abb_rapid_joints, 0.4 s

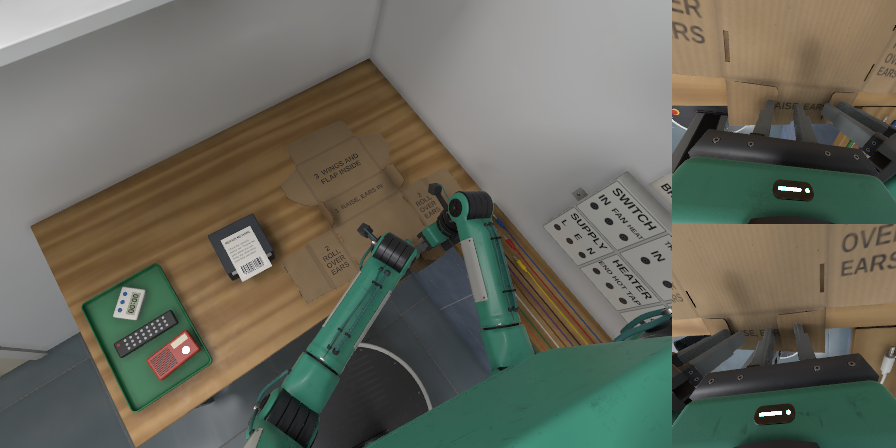R joints -7 -1 16 102 16 -100 -21, 392 -293 875, -3 27 -96, 13 -95 -27, 30. L joints 14 -9 -59 77 14 -78 67, 377 -200 878, 3 -27 -96, 14 -95 27, 29. Torso joints 905. Camera 241 116 1839, 29 -22 -93, -42 -90 8
T_ROB_R: MoveAbsJ [-7.1,-1.1,15.7,101.8,15.7,-100.1,-21.4], vmax, fine, tool0;
T_ROB_R: g_MoveTo 29.9;
T_ROB_L: MoveAbsJ [14.3,-8.6,-58.9,77.1,14.4,-77.5,66.7], vmax, fine, tool0;
T_ROB_L: g_MoveTo 29.4;
Set_torso [904.8];

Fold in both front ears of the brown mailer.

T_ROB_R: MoveAbsJ [-8.6,-3.3,13.5,103.4,14.2,-99.5,-19.9], vmax, fine, tool0;
T_ROB_R: g_MoveTo 29.7;
T_ROB_L: MoveAbsJ [12.3,-4.6,-58.3,81.9,15.0,-78.0,65.9], vmax, fine, tool0;
T_ROB_L: g_MoveTo 29.9;
Set_torso [904.0];
